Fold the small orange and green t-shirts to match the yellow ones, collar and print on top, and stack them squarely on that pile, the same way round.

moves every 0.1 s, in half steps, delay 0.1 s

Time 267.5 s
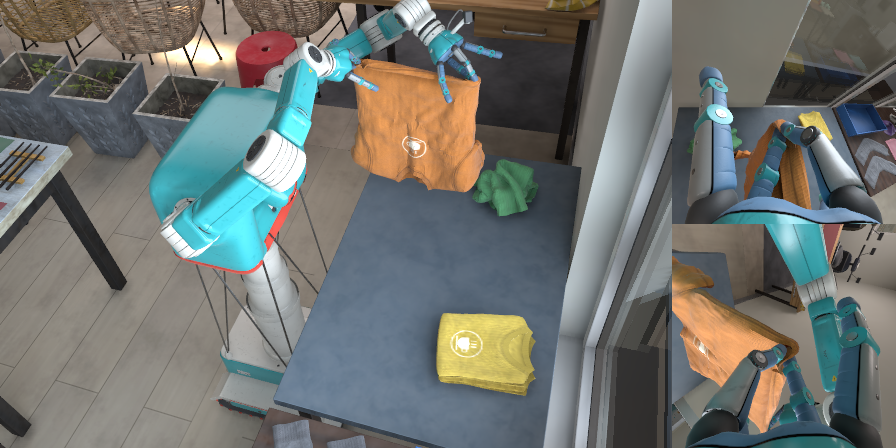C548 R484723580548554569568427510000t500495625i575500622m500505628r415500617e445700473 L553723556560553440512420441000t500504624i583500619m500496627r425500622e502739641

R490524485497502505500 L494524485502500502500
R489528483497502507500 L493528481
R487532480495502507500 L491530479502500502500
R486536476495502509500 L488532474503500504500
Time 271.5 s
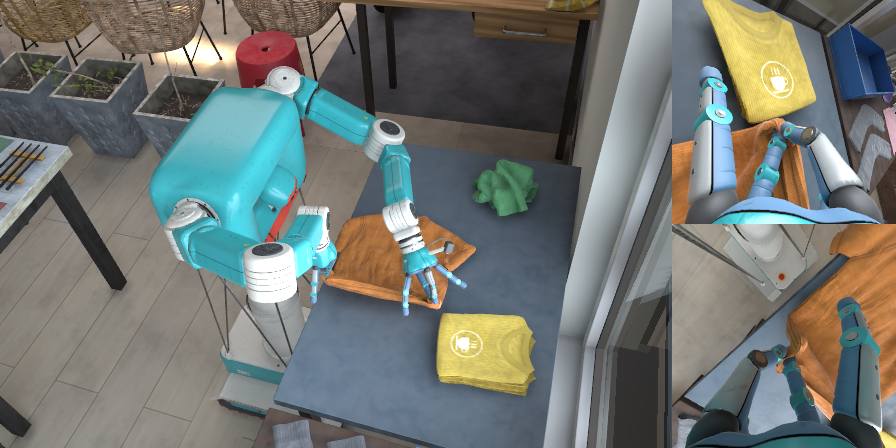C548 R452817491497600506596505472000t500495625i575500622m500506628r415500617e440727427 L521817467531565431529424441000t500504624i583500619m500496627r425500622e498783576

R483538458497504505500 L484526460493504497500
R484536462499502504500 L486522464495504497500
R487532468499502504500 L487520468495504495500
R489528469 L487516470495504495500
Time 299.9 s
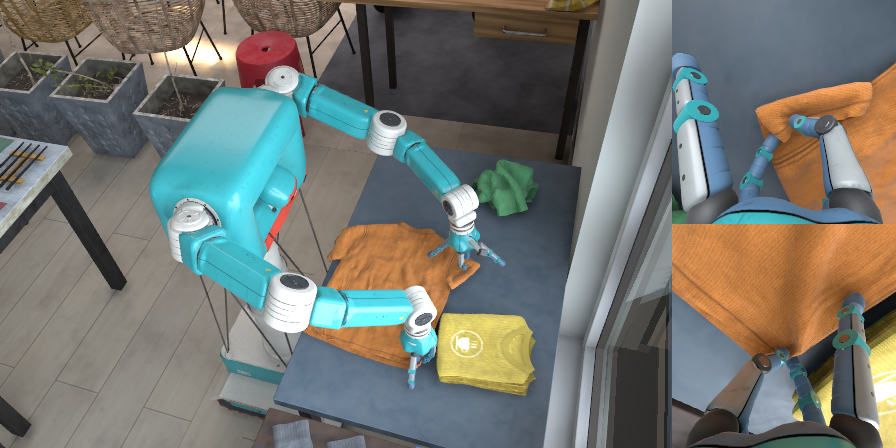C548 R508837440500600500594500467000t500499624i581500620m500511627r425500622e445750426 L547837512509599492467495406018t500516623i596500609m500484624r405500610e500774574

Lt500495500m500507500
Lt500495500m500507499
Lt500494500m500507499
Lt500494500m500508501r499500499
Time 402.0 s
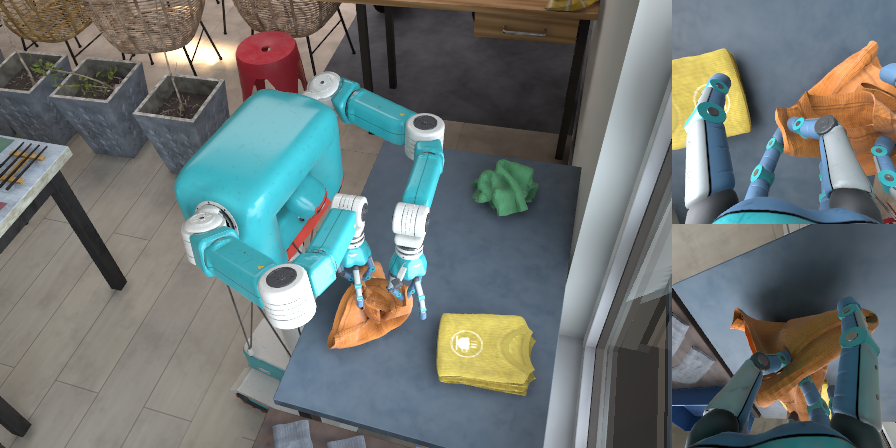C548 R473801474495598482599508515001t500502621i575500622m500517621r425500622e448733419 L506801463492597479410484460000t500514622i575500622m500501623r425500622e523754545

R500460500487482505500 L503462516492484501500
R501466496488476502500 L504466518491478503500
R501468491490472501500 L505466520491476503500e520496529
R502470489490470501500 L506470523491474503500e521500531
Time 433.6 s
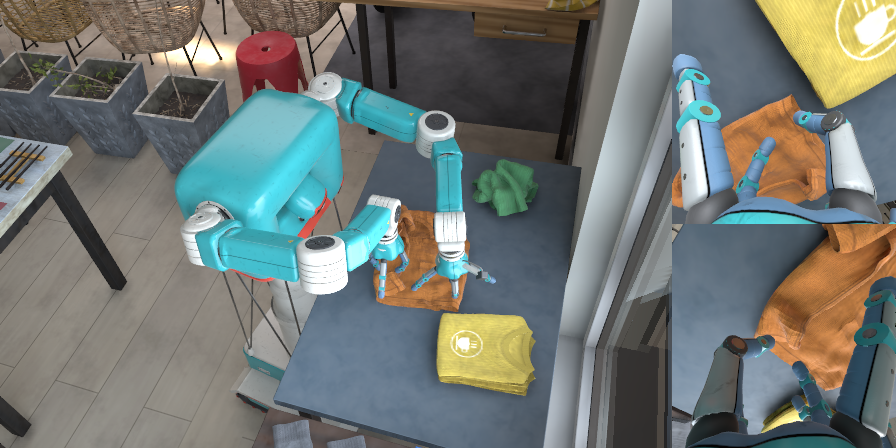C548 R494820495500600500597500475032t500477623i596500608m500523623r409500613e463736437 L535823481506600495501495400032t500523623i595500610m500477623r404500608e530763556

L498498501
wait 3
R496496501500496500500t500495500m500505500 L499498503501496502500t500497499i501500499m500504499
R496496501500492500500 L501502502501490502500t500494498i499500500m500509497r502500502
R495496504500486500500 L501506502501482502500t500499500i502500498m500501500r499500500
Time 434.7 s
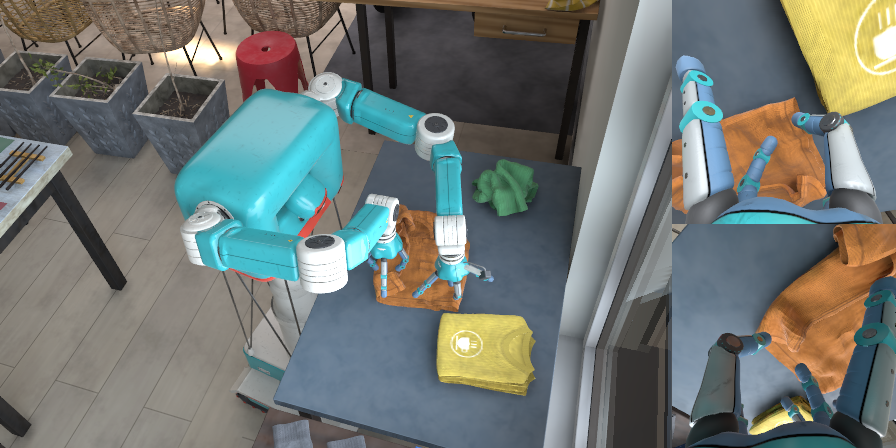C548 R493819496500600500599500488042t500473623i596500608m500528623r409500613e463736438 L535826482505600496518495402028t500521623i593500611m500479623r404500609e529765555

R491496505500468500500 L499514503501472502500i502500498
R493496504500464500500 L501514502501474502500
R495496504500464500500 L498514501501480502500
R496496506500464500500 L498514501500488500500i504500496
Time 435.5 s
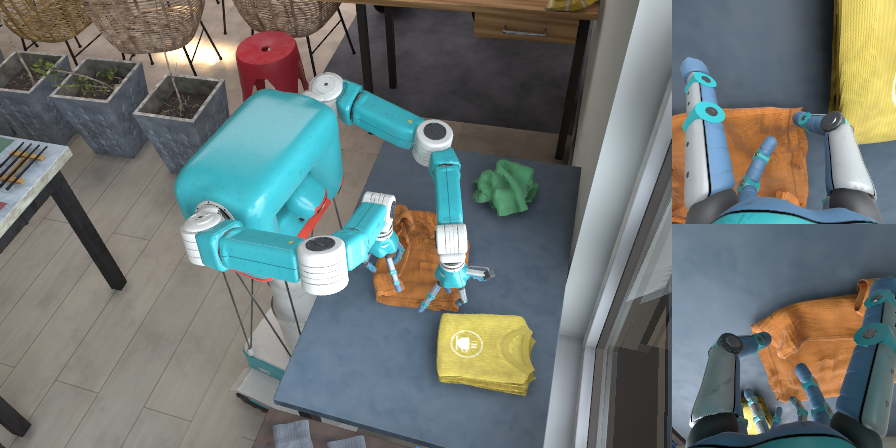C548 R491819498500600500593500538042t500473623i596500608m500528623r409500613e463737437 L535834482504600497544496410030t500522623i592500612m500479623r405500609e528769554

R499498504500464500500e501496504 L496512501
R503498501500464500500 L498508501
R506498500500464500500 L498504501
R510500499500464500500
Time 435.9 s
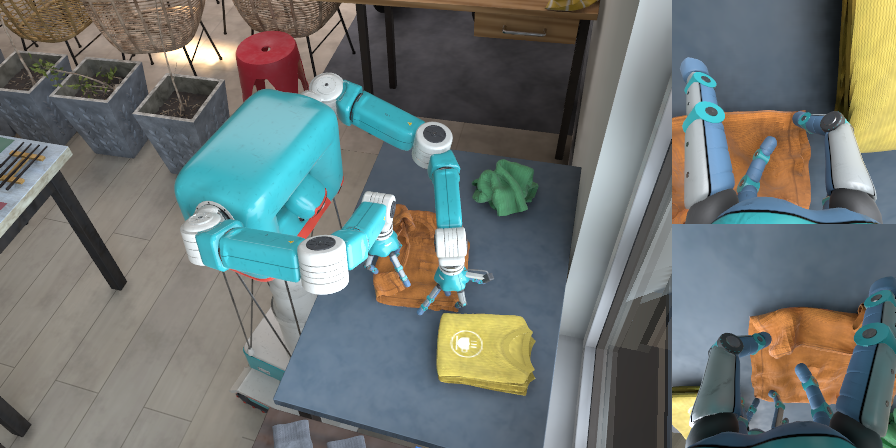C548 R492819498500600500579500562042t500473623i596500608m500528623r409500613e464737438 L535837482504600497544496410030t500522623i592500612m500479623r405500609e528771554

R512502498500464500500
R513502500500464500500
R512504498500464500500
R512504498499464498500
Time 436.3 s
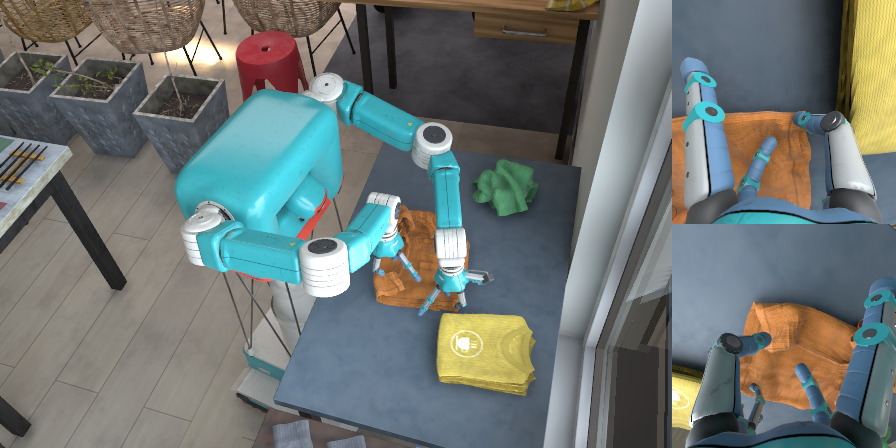C548 R495820498500600501559500580042t500473623i596500608m500528623r409500613e464740438 L535837482504600497544496410030t500522623i592500612m500479623r405500609e528771554

R510504499499464498500
R508506499500464500500
R506508500500466500500
R504510499500476500500
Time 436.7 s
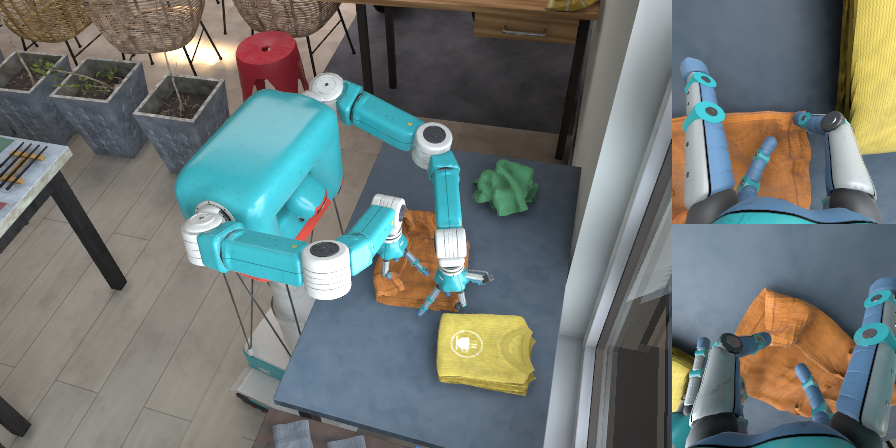C548 R497821497500600500536500593042t500473623i596500608m500528623r409500613e465742438 L535837482504600497544496410030t500522623i592500612m500479623r405500609e528771554

R502512499500488500500
R500516500
R500522500
R500524500e504510505
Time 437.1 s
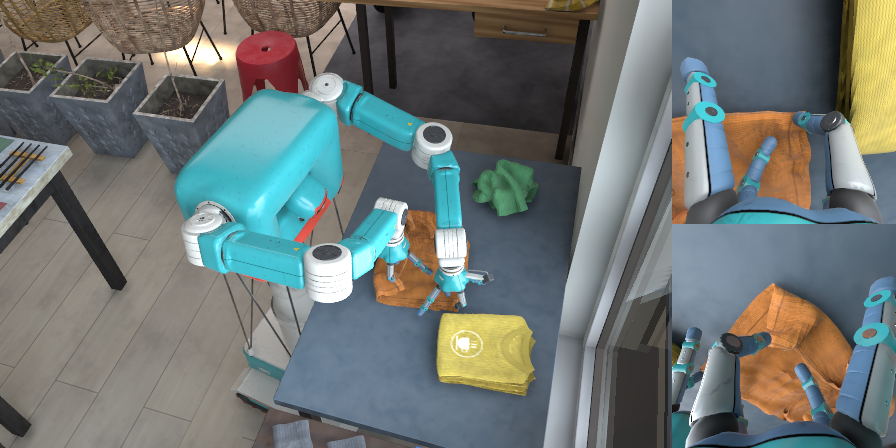C548 R498825497500600501524499597042t500473623i596500608m500528623r409500613e465745438 L535837482504600497544496410030t500522623i592500612m500479623r405500609e528771554

R500522500
R499518503
R498516501
R498512501
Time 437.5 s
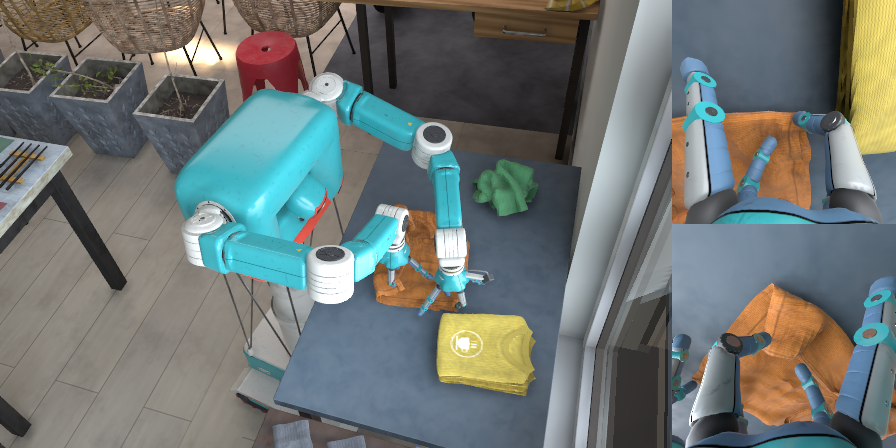C548 R498830497500600501525500597042t500473623i596500608m500528623r409500613e466747439 L535837482504600497544496410030t500522623i592500612m500479623r405500609e528771554

R498508501
hold
hold
hold
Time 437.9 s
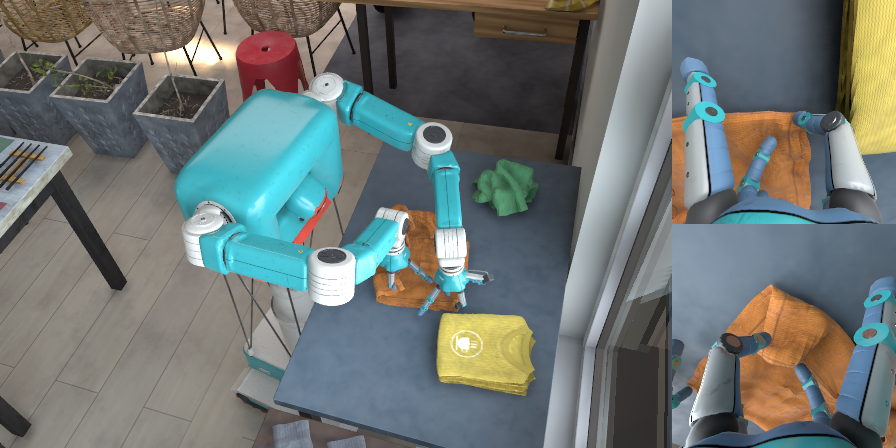C548 R498832497500600500525500597042t500473623i596500608m500528623r409500613e466749439 L535837482504600497544496410030t500522623i592500612m500479623r405500609e528771554

R500500500
R502506499
R502510499
R502510499499498498500
R501508497
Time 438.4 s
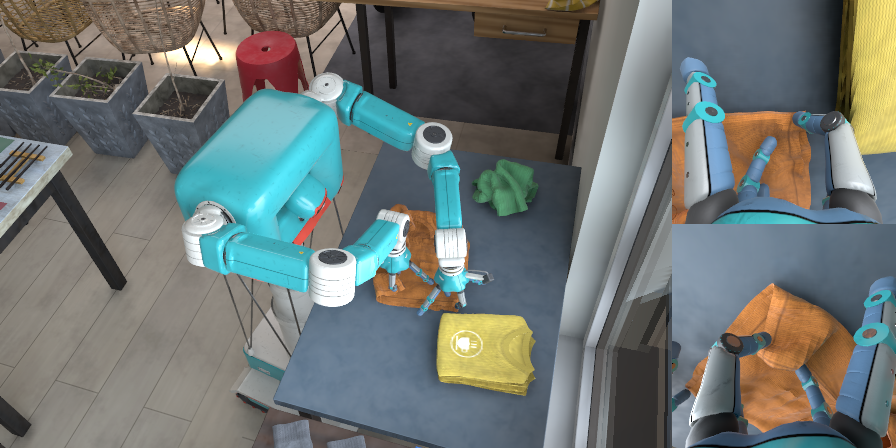C548 R499834496500600500525500597042t500473623i596500608m500528623r409500613e466750440 L535837482504600497544496410030t500522623i592500612m500479623r405500609e527771554

R499506498
R500504500
hold
hold
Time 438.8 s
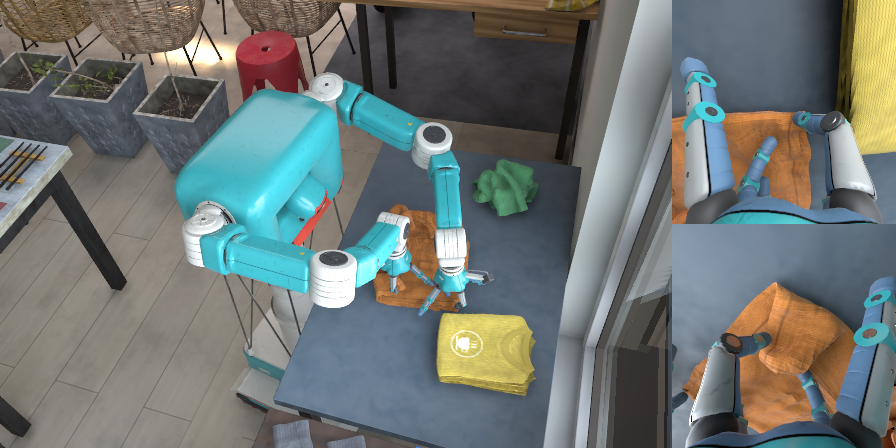C548 R499836496501600500524500597042t500473623i596500608m500528623r409500613e466751440 L535837482504600497544496410030t500522623i592500612m500479623r405500609e527771554

hold
L498498501
R498496501 L498500501
L498504501
L498504501
L498504501
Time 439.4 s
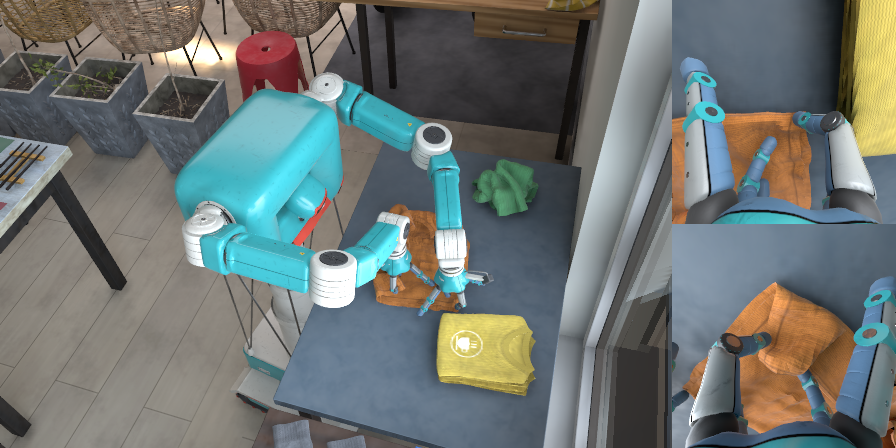C548 R499836496501600500524500597042t500473623i596500608m500528623r409500613e466751440 L535838482504600497544496410029t500522623i592500612m500479623r405500609e527772554

L500504500
L500504500
L498504501498500501500m500498501
hold
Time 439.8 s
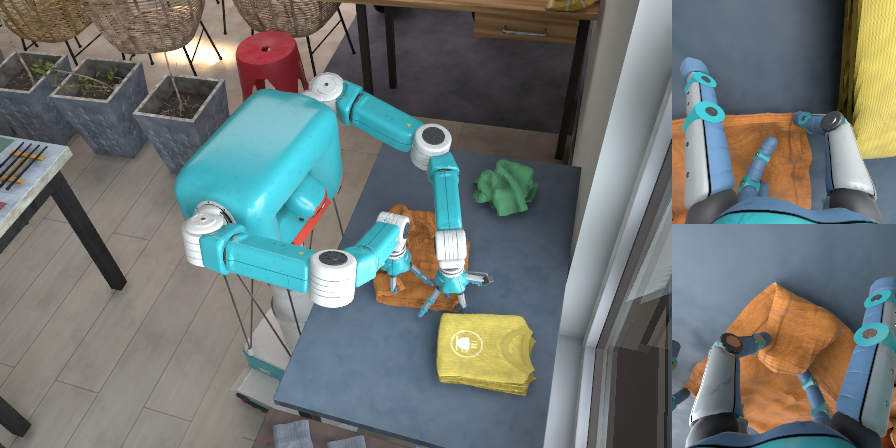C548 R499836496501600500524500597042t500473623i596500608m500528623r409500613e466751440 L535838482504600497544496410029t500522623i592500612m500480622r405500609e527772554

hold
L500502500500500500500m500497502
hold
hold
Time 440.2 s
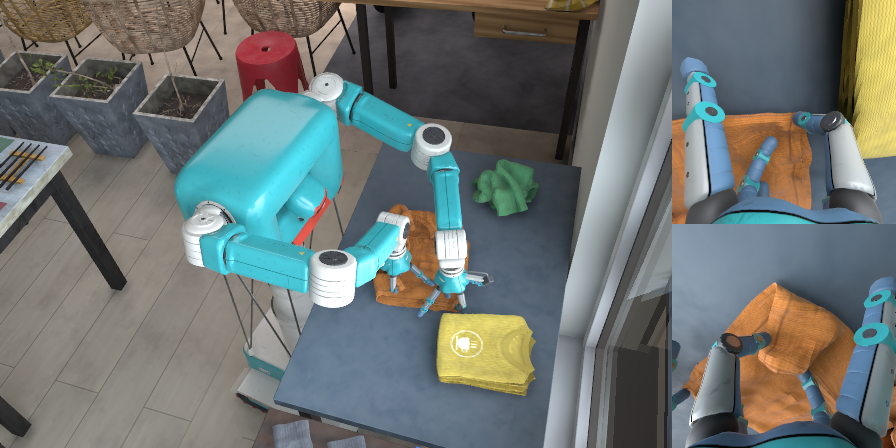C548 R499836496501600500524500597042t500473623i596500608m500528623r409500613e466751440 L535838482504600497543496410029t500522623i592500612m500480622r405500609e527772554

Lt500495500m500503501
hold
Lt500495500m500503501
Lt500495500m500504501
Lt500495500
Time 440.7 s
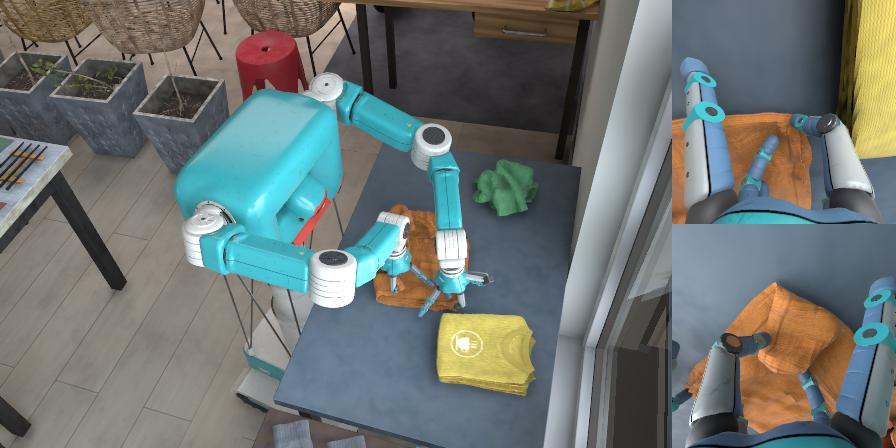C548 R499836496501600500524500597042t500473623i596500608m500528623r409500613e466751440 L535838482504600497543496410021t500517623i592500612m500483622r405500609e527772554

L499504503t500495500m500503501
Lt500495500m500504501
Lt500495500
L500502500t500495500m500504501
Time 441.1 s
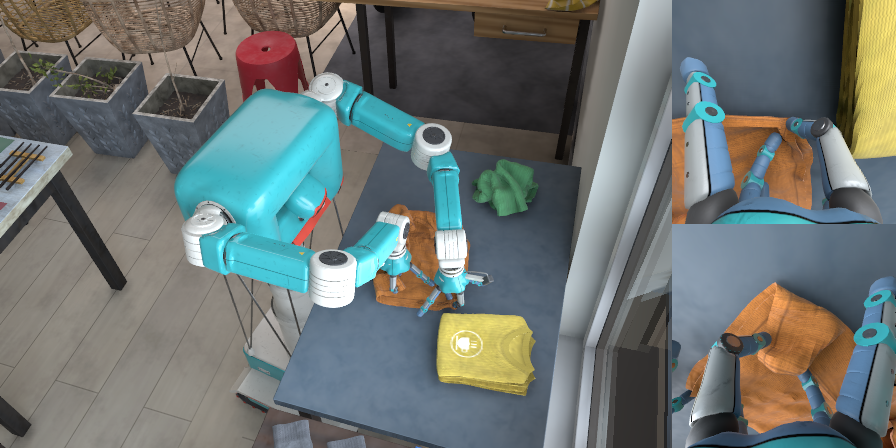C548 R499836496501600500524500597042t500473623i596500608m500528623r409500613e466751440 L535839482504600497543496410010t500512623i592500612m500488622r405500609e527772554

Lt500495500m500504501
Lt500494500m500504501
Lt500494499m500505500
Lt500495499m500501500
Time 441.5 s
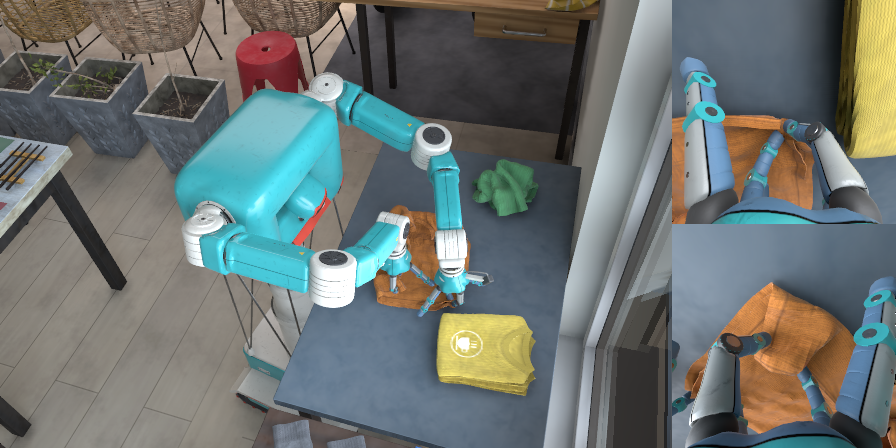C548 R499836496501600500524500597042t500473623i596500608m500528623r409500613e466751440 L535838482504600497543496410002t500507624i592500612m500492624r405500609e527772554

Lt500484491i503500497m500520488r501500500
Lt500473480i501500500m500534472r503500502
L499504503t500467470i498500502m500542456r505500504
Li496500503r505500504
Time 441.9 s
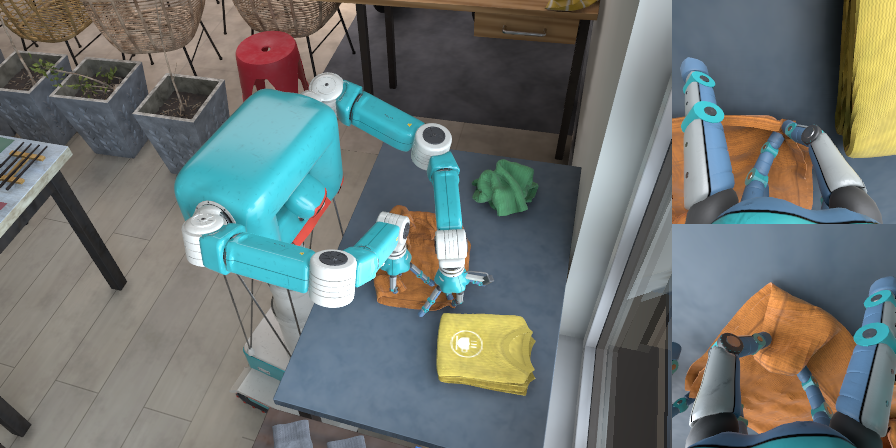C548 R499836496501600500524500597042t500473623i596500608m500528623r409500613e466751440 L535838482504600497543495410000t500506624i592500612m500492624r409500613e527772554

Li495500504m500541457r504500503
Li495500504
Li496500503r502500501
hold
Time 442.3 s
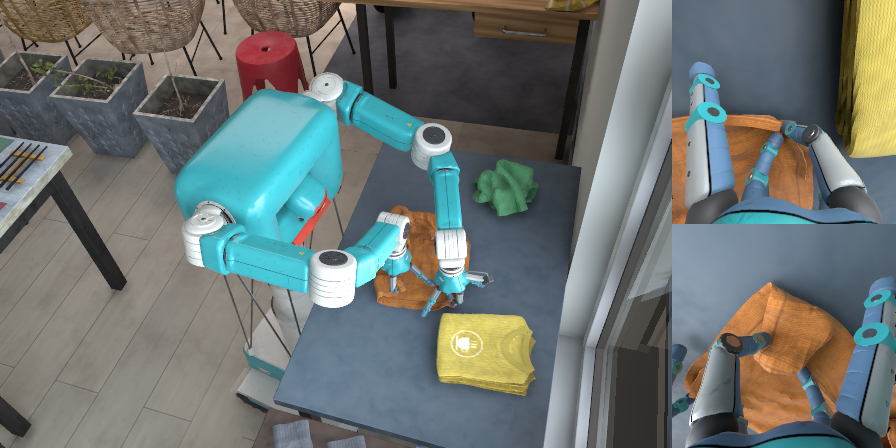C548 R499836496501600500524500597042t500473623i596500608m500528623r409500613e466751440 L535838482504600497543495410000t500505624i587500616m500492624r415500617e527772554

hold
Lr498500499
hold
hold
hold
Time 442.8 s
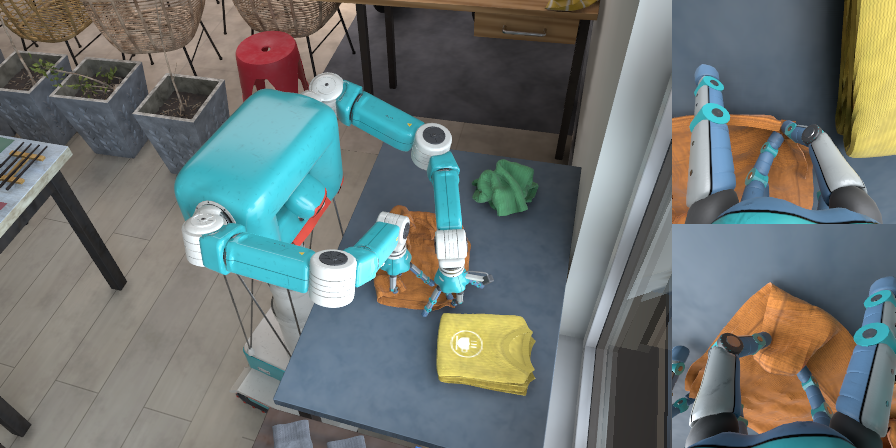C548 R499836496501600500524500597042t500473623i596500608m500528623r409500613e466751440 L535838482504600497543495410000t500505624i585500618m500492624r417500619e527772554

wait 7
R497498499t500506500m500495500r495500495
hold
R499498498t500506500m500495500
R499498498t500506500m500494500
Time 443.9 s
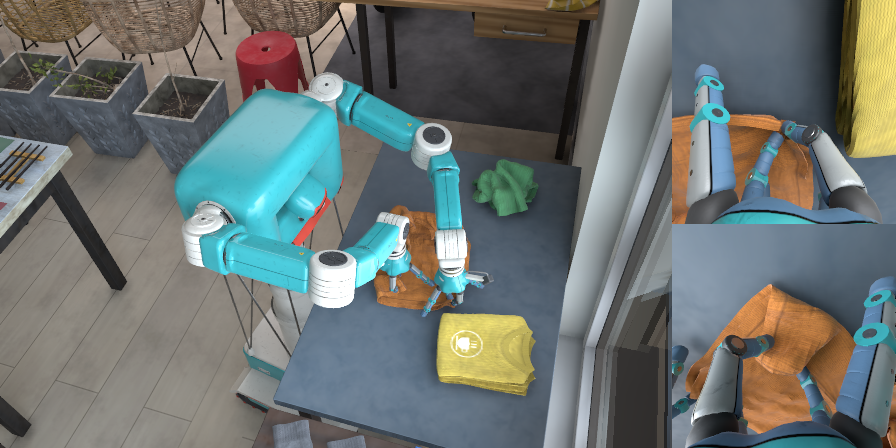C548 R499836496501600500524500597033t500478623i596500608m500524623r408500612e466751439 L535838482504600497543495410000t500505624i585500618m500492624r415500618e527772554

R499498496t500506500m500495500
R497498497t500506500m500494500
Rt500506500m500494500
R499498498t500506500m500494500
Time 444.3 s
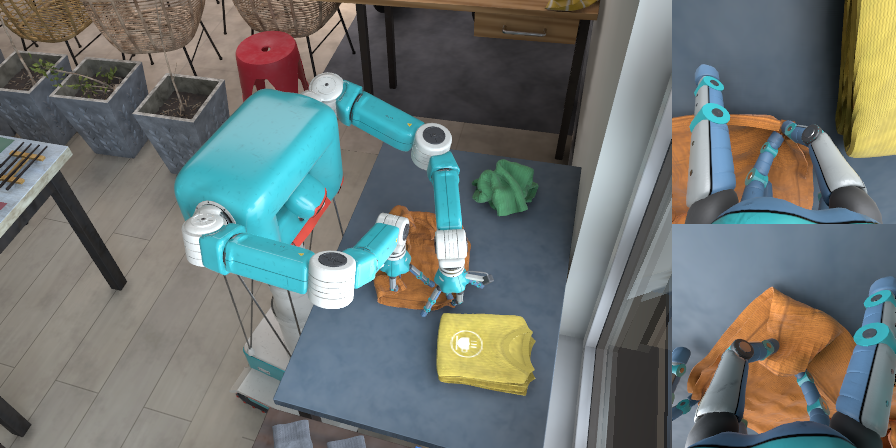C548 R499836495501600500524500597021t500484624i596500608m500519624r408500612e466751439 L535838482504600497543496410000t500505624i585500618m500492624r415500618e527772554

R499498496t500506500m500494500
Rt500506499m500494499
R497496499t500506499m500494499
R499496498t500505500m500494500
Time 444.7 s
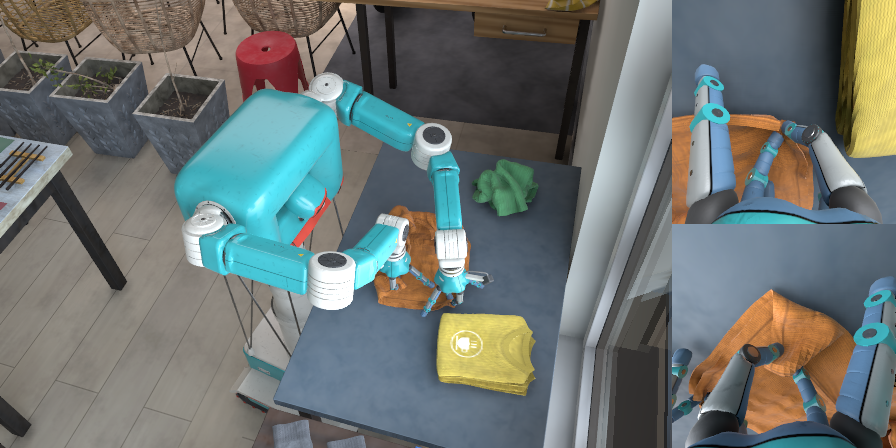C548 R498836495501600500524500597007t500492623i596500608m500512623r408500612e466751438 L535838482504600497543496410000t500505624i585500618m500492624r415500618e527772554

Rt500505500m500495500
Rt500505500m500494500
Rt500506499m500492499
Rt500507499m500490501
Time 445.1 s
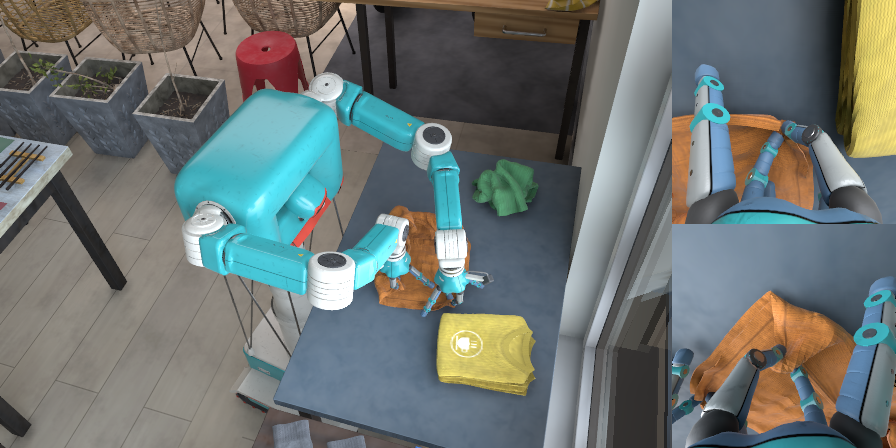C548 R498836494501600500524500597002t500495625i596500608m500510625r408500612e466751438 L535838482504600497543496410000t500505624i585500618m500492624r415500618e527772554

Rt500510495i499500501m500484494
Rt500524484i496500504m500467474r498500499
Rt500534471i495500504m500452453r501500501
Rt500535468i495500504m500450447r504500503
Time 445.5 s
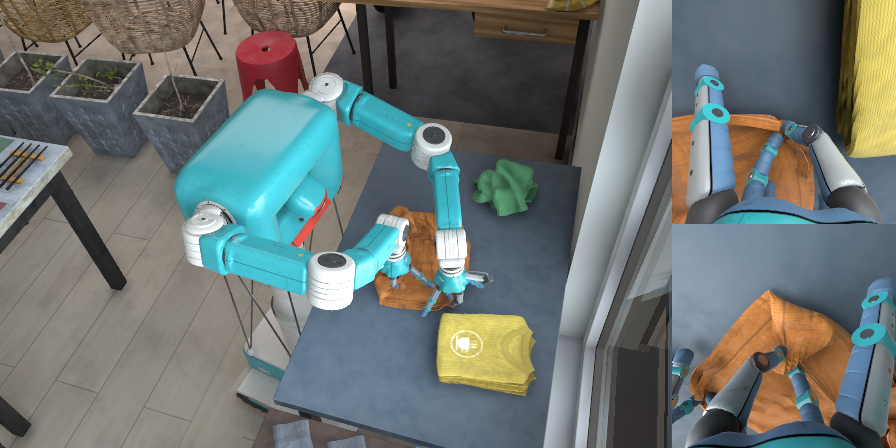C548 R498836494501600500524500597000t500497625i595500610m500510628r407500612e466751438 L535838482504600497543496410000t500505624i585500618m500492624r415500618e527772554

Ri495500504m500450448r506500504
Ri495500504r505500504
R498498501t500533470i494500504r506500504
Ri494500504r506500504
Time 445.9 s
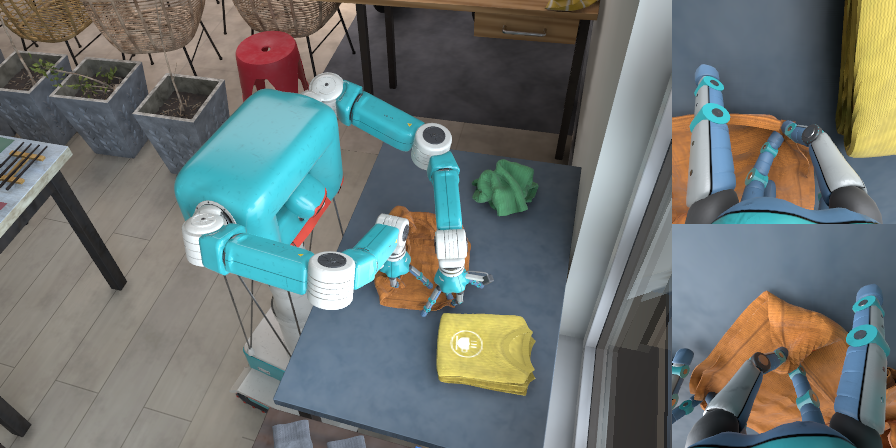C548 R498836495501600500524500597000t500498624i589500615m500510628r413500616e466751438 L535838482504600497543495410000t500505624i585500618m500492624r415500618e527772554

Ri495500504r503500502
R498494501i494500503r503500502 L501498502
R497490503498502501500i496500502 L501492504
R496482506r501500501 L502484506499500498500
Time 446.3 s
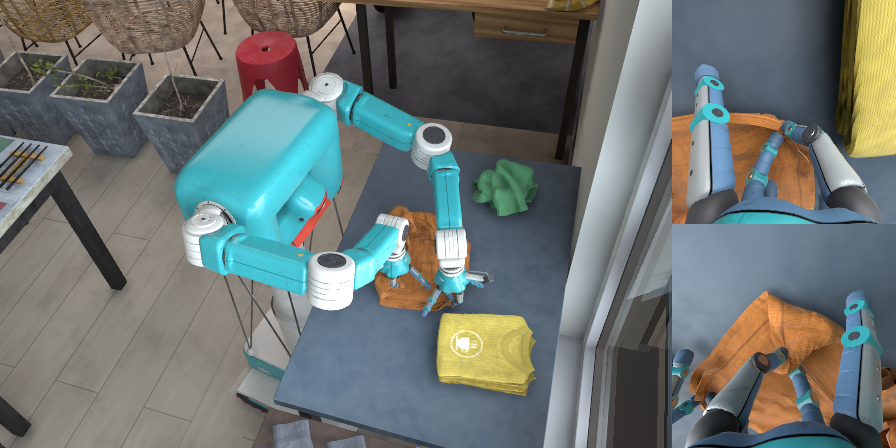C548 R498835494501600500524500597000t500498624i581500619m500510628r417500619e466751438 L535838482504600497543496410000t500505624i585500618m500492624r415500618e527772554

R494478508500502500500i497500502 L504476505
R494476506500502500500i496500502r499500499 L504470505497500499500
R494476506500502500500i497500501r498500499 L504470505497500499500
R494476506500504500500i499500500 L504470507497500499500
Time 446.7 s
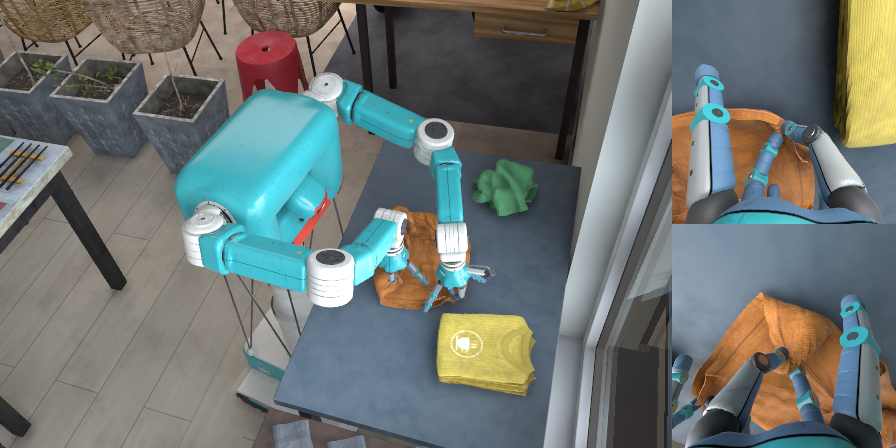C548 R497831496500600500526500597000t500498624i578500621m500510628r418500620e466748438 L536833483505600496544494410000t500505624i585500618m500492624r415500618e529770556

R494478506i499500500 L504472505499500498500
R494480506501502502500i498500501 L504476505499500498500
R496484506 L501480504499500498500
R499490503
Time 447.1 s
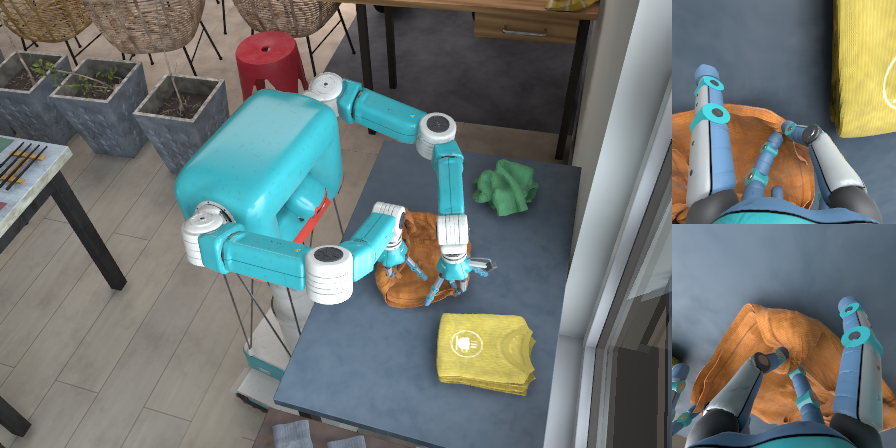C548 R496827497500600500528500596000t500498624i576500622m500510628r417500619e465746438 L537828484506600495543493410000t500505624i585500618m500492624r415500618e531767558

R498494501
R498496501
hold
L499496503
hold
R498492505500502500500 L501490502497500499500
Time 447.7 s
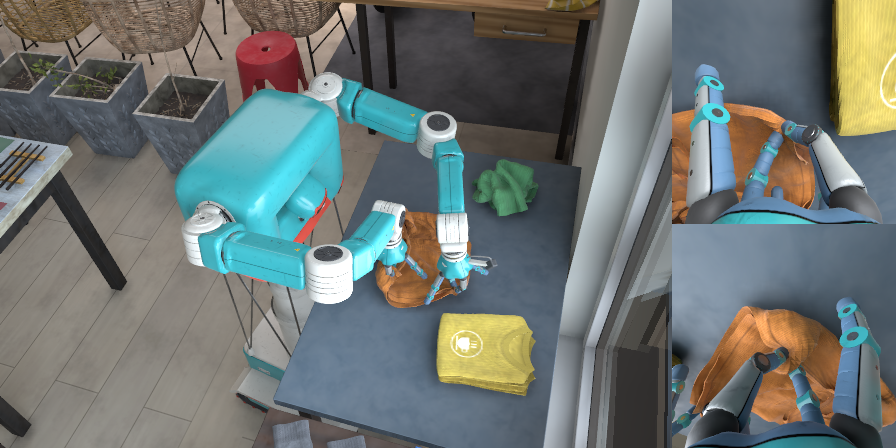C548 R496826497500600500528500596000t500498624i575500622m500510628r416500619e465745438 L537828484506600495543493410000t500505624i585500618m500492624r415500618e531766558

R497484510 L503484503
R494476515501502497500e499480503 L506476506497502497500
R491470518503504497500 L507470508497502497500
R490462520505506496500 L508462510494502496500
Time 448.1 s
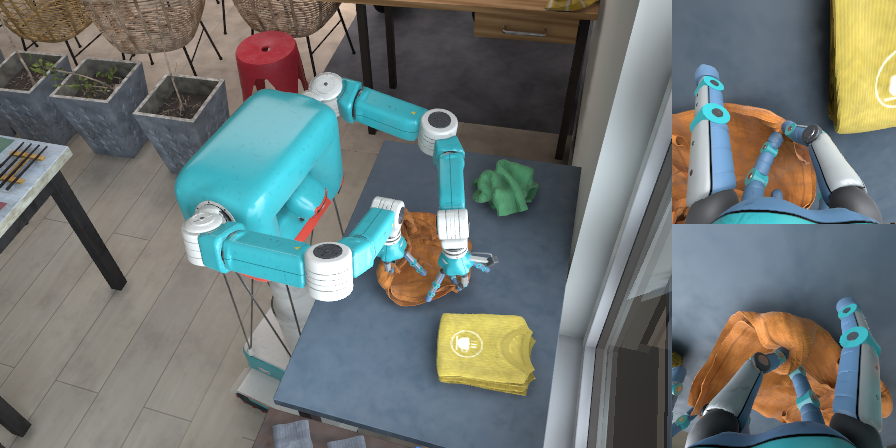C548 R496824499500600501529499596000t500498624i575500622m500510628r416500619e465743439 L538825485508599493543491410000t500505624i585500618m500492624r415500618e532765560

R492456526508506497500 L511454513494502496500
R491448530508508497500 L514446516492502494500
R491440535507508496500 L517440518492502494500
R494436538507510496500 L517436519491504492500
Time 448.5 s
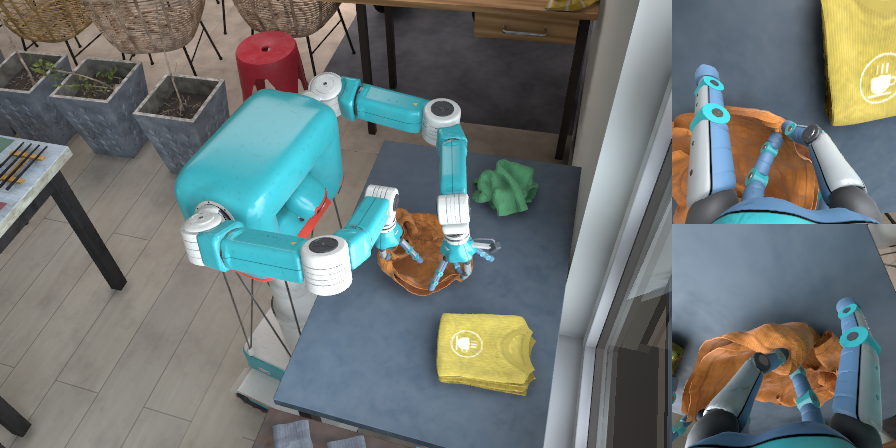C548 R494815504503600505534494594000t500499624i575500622m500510628r416500619e465739439 L541816487511599489541485410000t500505624i585500618m500492624r415500618e535760565

R496434539509510497500e496462512 L516434522491504492500
R500434538513510495500e494468508 L517432524489502491500
R502434537514510493500e492474503 L517432526489502491500
R504434537516510492500e492476501 L517432526488504489500
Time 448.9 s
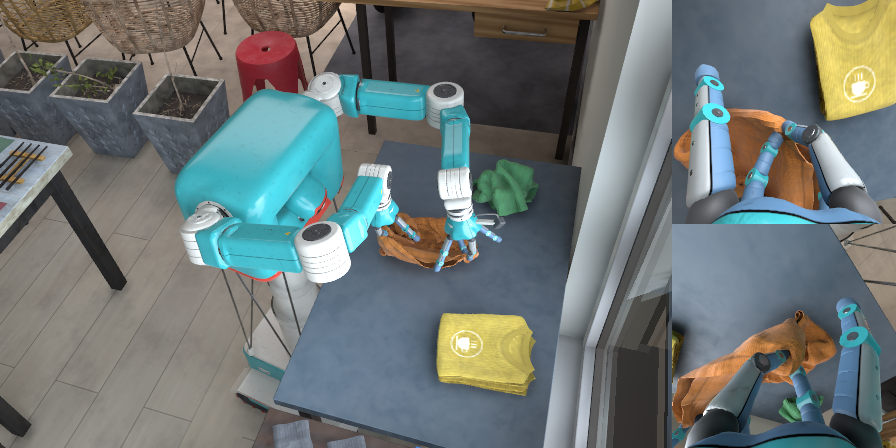C548 R494801512507599512540486591000t500499624i575500622m500510628r416500619e464731441 L545802492516597481538476411000t500505624i585500618m500492624r415500618e538753573

R507434538518510492500 L515432526486504490500
R508434537521512493500 L516432528486502490500
R508434537521512493500 L517432530486502490500
R509434539520510491500 L517432530485502488500
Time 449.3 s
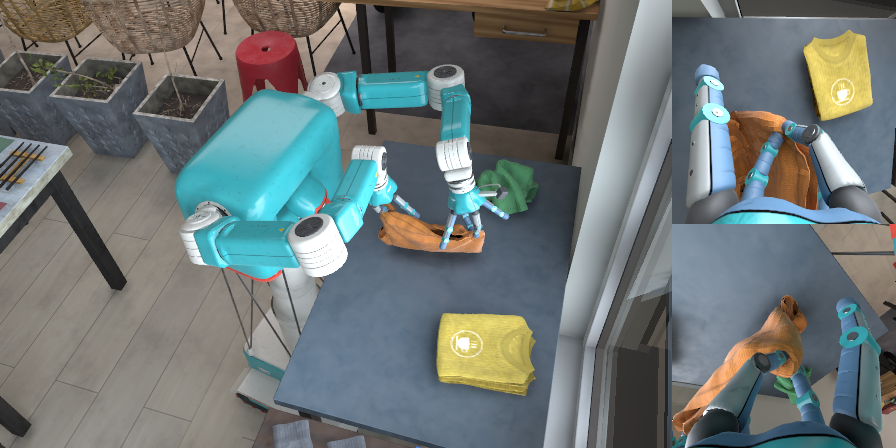C548 R496787521514596524546472584000t500499624i575500622m500510628r416500619e462727442 L549788497523593471534465413000t500505624i585500618m500492624r415500618e540747583

R508434542518510492500 L517432532485502488500
R507436540518510492500 L517432532485504488500
R509436539520512491500e494478508 L515434533486504490500
R511436539521512493500e493474511 L515434533486502490500
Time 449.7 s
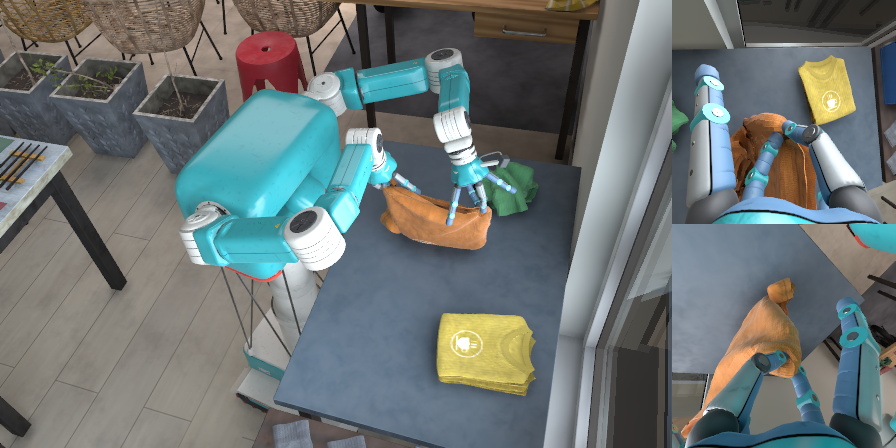C548 R498774529522591536550458576000t500499624i575500622m500510628r416500618e461723443 L553774504530587461528453416000t500505624i585500618m500492624r415500618e540742594

R510434541521510493500e496478512 L518432534485502488500
R508436542520510491500 L518434534485502488500
R510436541520512491500 L517434532486504490500
R511436539518512492500 L517436532486502490500
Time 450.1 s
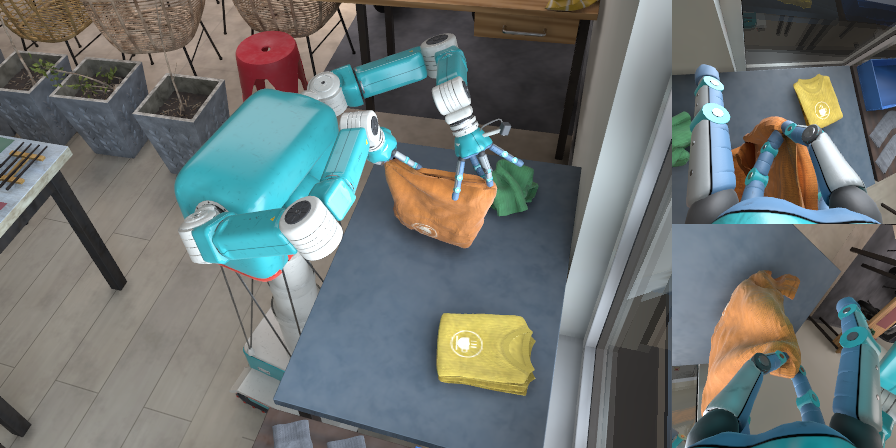C548 R501760538531583547553444564000t500499624i575500622m500510628r416500618e460718445 L557760510536580451522442422000t500505624i585500618m500492624r415500618e539738605

R511436539520512491500 L517436532487502487500
R512436540520512491500 L515434533487502487500
R510436541520510491500 L515434533487502487500
R512438540520510491500m500449447 L517438532487502487500
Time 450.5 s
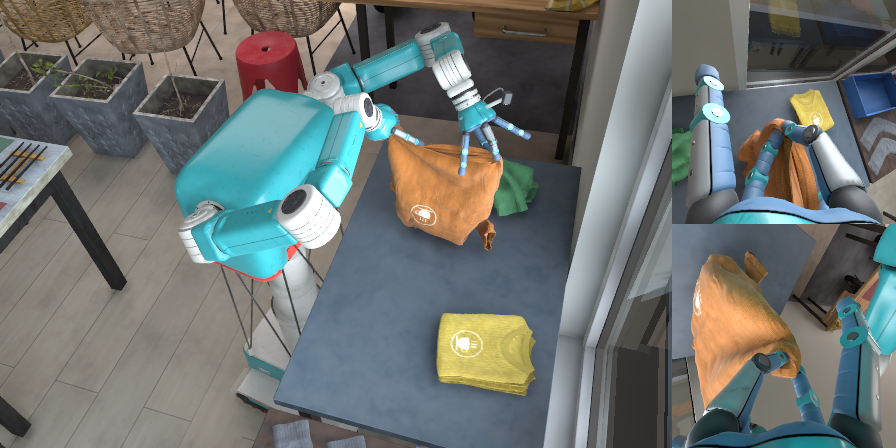C548 R505746546540573555554432550000t500500623i575500622m500510628r416500618e459714449 L561746517541571443516433427000t500505624i585500618m500492624r415500618e537735614

R511440539520512491500e491474524 L517440530488502489500
R510446535518510492500e491474522 L516446528490502491500
R508452531514508493500 L513450525490502491500
R506460525513508494500 L512458521491500492500
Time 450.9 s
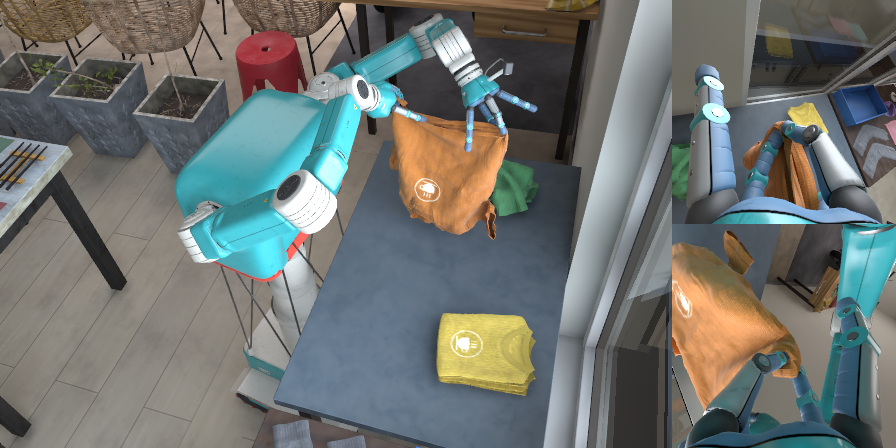C548 R508734555549562561553423535000t500500623i575500622m500511628r416500618e458709454 L565733524546563437509426433000t500505624i585500618m500492623r415500618e534733621

R506466523511508494500 L510466518494500494500
R504472518509506497500 L506474513494500496500
R503480514508504497500 L505480509496500495500
R501488508 L504488505497500497500
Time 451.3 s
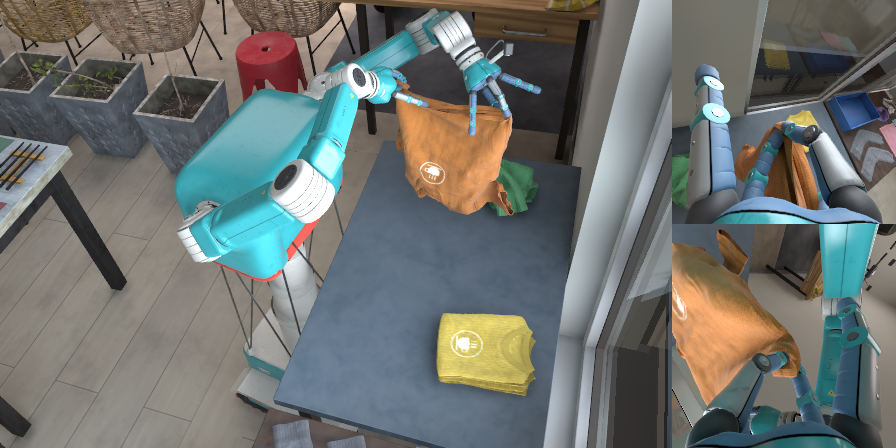C548 R510726559555555563551418527000t500500623i575500622m500511628r416500618e457706458 L567726528548557434504423437000t500505624i585500618m500492623r415500618e532732624

R497494503
hold
hold
hold
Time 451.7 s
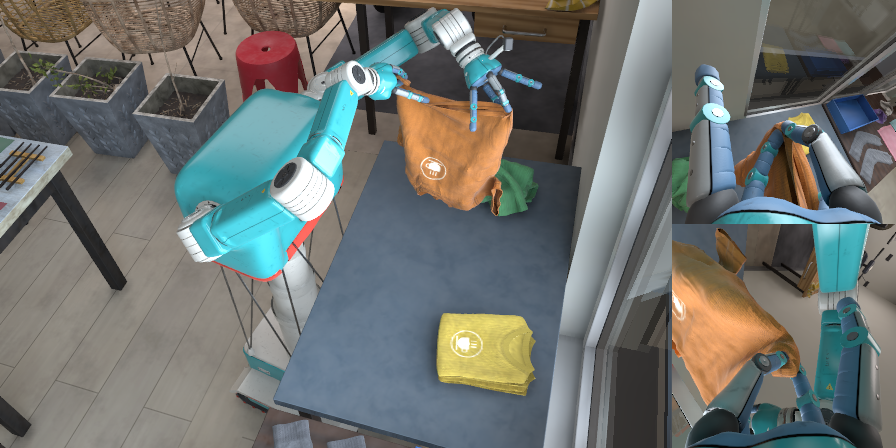C548 R510725560556553564551417525000t500500623i575500622m500511628r416500618e457706459 L567724529549555433503422438000t500505624i585500618m500492623r415500618e532732625

hold
hold
hold
hold
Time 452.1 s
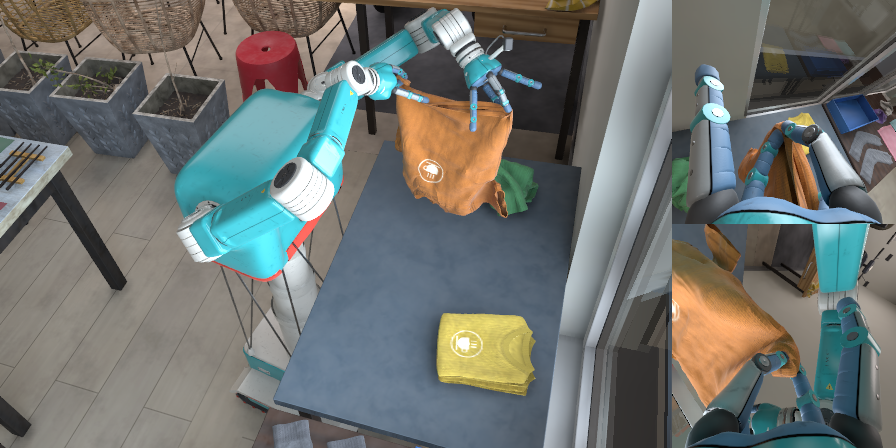C548 R510725560556553564550417525000t500500623i575500622m500511628r416500618e457706459 L567724529549555433503422438000t500505624i585500618m500492623r415500618e532732625

hold
hold
hold
hold
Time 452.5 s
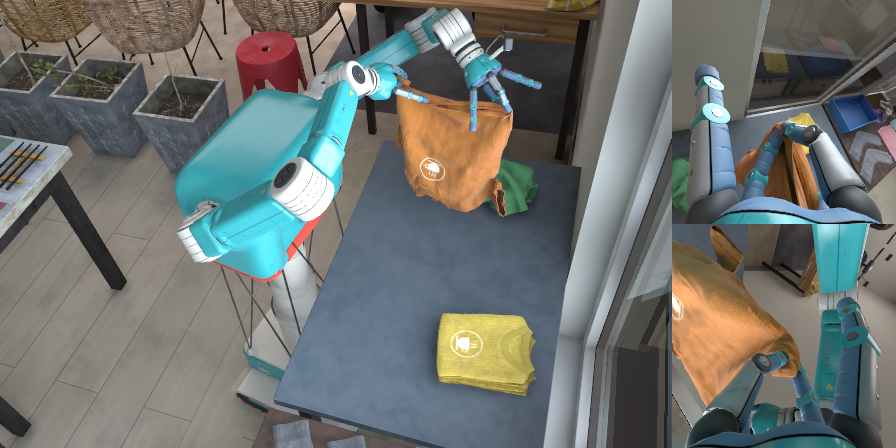C548 R510725560556553564550417525000t500500623i575500622m500511628r416500618e457706459 L567725529549555433503422438000t500505624i585500618m500492623r415500618e532732625

hold
hold
hold
hold
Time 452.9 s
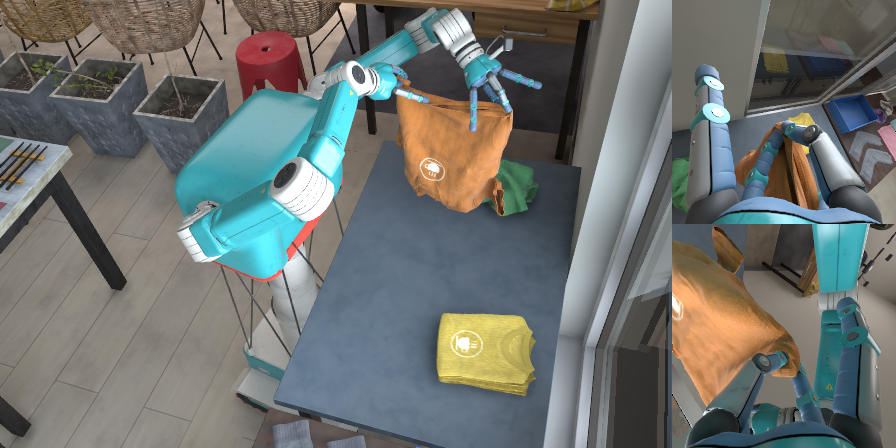C548 R510725560556553564550417525000t500500623i575500622m500511628r416500618e457706459 L567725529549555433503422438000t500505624i585500618m500492623r415500618e532732625

hold
hold
hold
hold
